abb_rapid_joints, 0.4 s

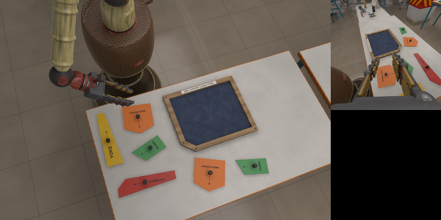R joints 53 11 24 108 53 70 38, 453 -209 283, 45 65 -61, 82 -57 0, 42. Torso joints 246. Base. Camera 896 -401 1346, -27 25 -93, 57 82 6
MoveAbsJ [52.8,10.7,24.0,107.9,53.2,70.4,37.9], vmax, fine, tool0;
g_MoveTo 42.0;
Set_torso [245.9];
Set_base [0.0,0.0,0.0];

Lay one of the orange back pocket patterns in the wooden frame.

MoveAbsJ [52.7,10.5,24.0,107.9,53.1,70.4,38.0], vmax, fine, tool0;
Set_torso [208.9];
Set_base [-0.1,-0.1,0.0];
